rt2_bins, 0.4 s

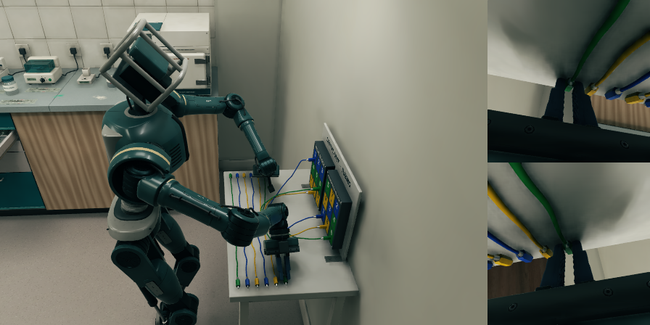R 474 -290 16, 6 -70 -71, 100 9 0, 12. L 472 274 16, 5 70 -71, -100 6 -1, 12. Base. Camera 272 -1084 1016, 6 82 -56, 100 -7 1

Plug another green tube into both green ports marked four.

0 128 129 166 128 129 146 254 128 126 167 128 128 108 255 128 128 128
